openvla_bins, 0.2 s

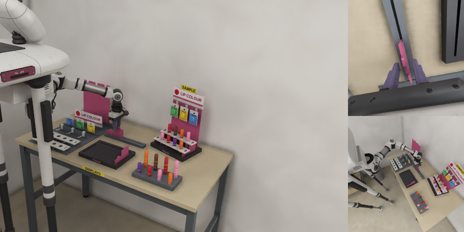R -364 78 2016, -9 92 39, -44 31 -84, 30. Base. Camera 948, 8 -92 -39

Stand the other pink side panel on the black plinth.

127 134 130 128 128 128 1 128 128 128
